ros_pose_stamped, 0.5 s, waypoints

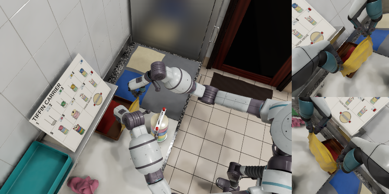R 918 -93 275, 6 1 -100, 91 40 6, 0, tips 21 44 152, 31 58 153, 6 56 153. L 917 95 273, 7 0 -100, -91 41 -6, 0, tips 18 -47 154, 26 -64 155, 5 -63 155. Base. Camera 567 585 1519, 20 -47 -86, -92 -39 0
right_pose: {position: {x: 0.9176, y: -0.0930, z: 0.2754}, orientation: {x: 0.547, y: 0.836, z: 0.020, w: 0.025}}
right_gripper: {position: 0.0000}
right_thumb: {thumb_x: 0.0213, thumb_y: 0.0438, thumb_z: 0.1519}
right_index: {index_x: 0.0308, index_y: 0.0582, index_z: 0.1535}
right_middle: {middle_x: 0.0058, middle_y: 0.0564, middle_z: 0.1527}
left_pose: {position: {x: 0.9172, y: 0.0953, z: 0.2733}, orientation: {x: -0.541, y: 0.840, z: -0.017, w: 0.029}}
left_gripper: {position: 0.0000}
left_thumb: {thumb_x: 0.0179, thumb_y: -0.0469, thumb_z: 0.1539}
left_index: {index_x: 0.0257, index_y: -0.0641, index_z: 0.1550}
left_middle: {middle_x: 0.0049, middle_y: -0.0633, middle_z: 0.1550}
base: {forward: 0.0000, left: 0.0000, turn_left: 0.000}

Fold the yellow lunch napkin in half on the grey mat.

right_pose: {position: {x: 0.9163, y: -0.0936, z: 0.2120}, orientation: {x: 0.550, y: 0.834, z: 0.022, w: 0.036}}
right_thumb: {thumb_x: 0.0242, thumb_y: 0.0625, thumb_z: 0.1454}
right_index: {index_x: 0.0287, index_y: 0.0458, index_z: 0.1474}
right_middle: {middle_x: 0.0064, middle_y: 0.0523, middle_z: 0.1504}
left_pose: {position: {x: 0.9158, y: 0.0934, z: 0.2095}, orientation: {x: -0.540, y: 0.841, z: -0.023, w: 0.037}}
left_thumb: {thumb_x: 0.0239, thumb_y: -0.0749, thumb_z: 0.1433}
left_index: {index_x: 0.0282, index_y: -0.0447, index_z: 0.1473}
left_middle: {middle_x: 0.0065, middle_y: -0.0539, middle_z: 0.1498}
base: {forward: 0.0001, left: 0.0005, turn_left: 0.000}
